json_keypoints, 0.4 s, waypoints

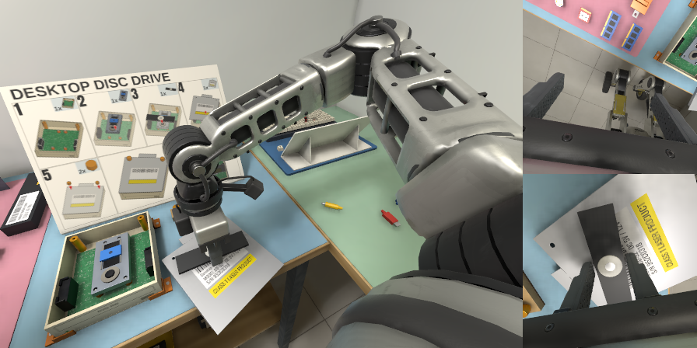R 353 -141 26, 0 0 -100, -97 23 1, 41. L 371 253 257, 0 0 -100, 0 -100 0, 110. Head -40 38. Camera 106 -55 393, 60 -51 -62, -64 -77 0
{"right": {"points": [353.1, -141.5, 145.9, 382.4, -148.2, 25.8, 322.8, -134.3, 26.1]}, "left": {"points": [371.1, 252.9, 376.5, 371.3, 187.9, 256.5, 371.1, 317.9, 256.5]}, "head": [-0.696, 0.664]}

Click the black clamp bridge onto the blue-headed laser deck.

{"right": {"points": [353.2, -141.5, 159.7, 374.5, -146.2, 39.6, 330.9, -136.1, 39.8]}, "left": {"points": [371.1, 252.9, 376.4, 371.4, 188.0, 256.4, 371.0, 318.0, 256.5]}, "head": [-0.694, 0.664]}
